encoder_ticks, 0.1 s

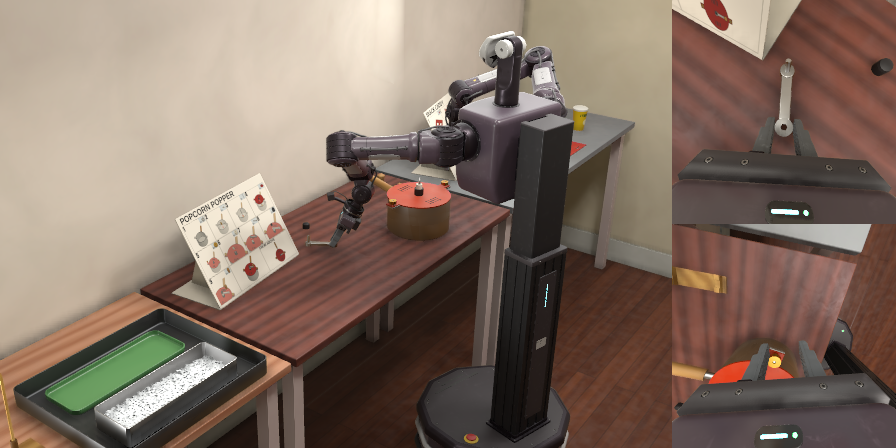R joints 117 43 -124 114 -69 12 38, 438 -192 964, 0 0 -100, -87 -49 0, 42. L joints 89 52 -124 106 -61 -37 9, 473 330 817, 32 34 -89, 72 -69 0, 26. Torso joints 748. Base. Camera -1632 1949 2146, 71 -55 -43, -61 -79 0
3384,2539,638,3351,1267,2184,2484,42,3065,2640,640,3250,1355,1630,2145,26,748,0,0,2048

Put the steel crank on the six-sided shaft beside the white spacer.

3385,2539,638,3351,1267,2184,2484,42,3108,2656,657,3289,1313,1673,2093,0,748,0,0,2048
